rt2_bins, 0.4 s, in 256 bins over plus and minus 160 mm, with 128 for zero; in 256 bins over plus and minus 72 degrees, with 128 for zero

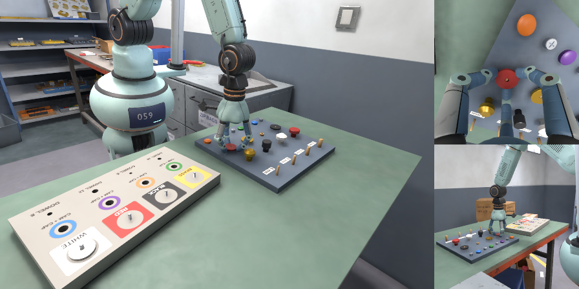R 433 108 32, 0 0 -100, -16 99 0, 33, tips 0 -25 146, 21 12 146, -22 12 146. Base. Camera 922 -316 383, -70 53 -47, 59 81 4

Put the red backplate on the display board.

0 128 128 136 128 128 128 222 128 128 128 127 127 128 128 128 128 128 128 128
